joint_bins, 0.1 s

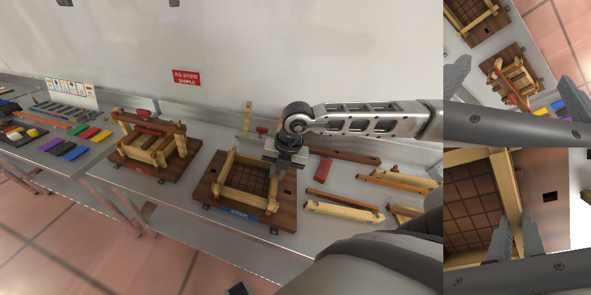R joints 90 82 -103 129 -98 80 92, 318 -321 98, 0 -1 -100, -70 -71 0, 13. L joints 151 -14 -136 42 -11 108 -138, 402 -38 504, 0 0 -100, 0 100 0, 110. Torso joints 409. Base. Head -25 42. Camera 116 -36 489, 67 -32 -67, -42 -91 0

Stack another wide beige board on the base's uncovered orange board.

127 128 127 128 127 127 128 1 128 128 128 128 128 128 128 255 128 128 128 128 128 128
